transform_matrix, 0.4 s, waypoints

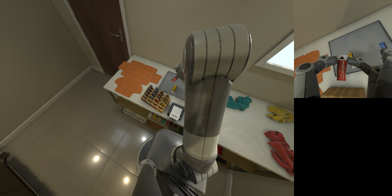R 667 166 1026, 60 5 -80, -36 -87 -33, 23, tips 0 -26 158, 30 113 165, 0 20 160, -30 115 165. Base. Camera 0 184 1658, 45 21 -87, 41 -91 0
matrix: 0.709 -0.364 0.605 0.667 -0.490 -0.870 0.050 0.166 0.508 -0.332 -0.795 1.026; gripper: 0.023; thumb: 0.000 -0.026 0.158; index: 0.030 0.113 0.165; middle: 0.000 0.020 0.160; ring: -0.030 0.115 0.165
base: 0.000 0.000 0.000

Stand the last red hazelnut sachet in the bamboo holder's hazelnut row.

matrix: 0.466 -0.243 0.851 0.518 -0.294 -0.949 -0.111 0.226 0.835 -0.199 -0.514 1.059; gripper: 0.008; thumb: 0.000 -0.025 0.157; index: 0.030 0.114 0.165; middle: 0.000 0.017 0.159; ring: -0.030 0.119 0.163
